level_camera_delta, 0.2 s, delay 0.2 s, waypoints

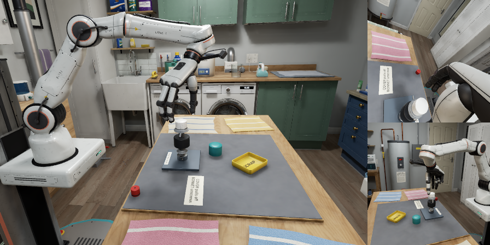R -17 256 785, -1 100 1, -72 0 -69, 96, tips 21 8 177, 34 125 178, 9 125 178, -14 57 94, -30 56 84. Camera 1331, -1 35 94, 100 3 0

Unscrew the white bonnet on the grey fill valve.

R497514499500500500477t500513500i500489500m500486500r500500500l500500499
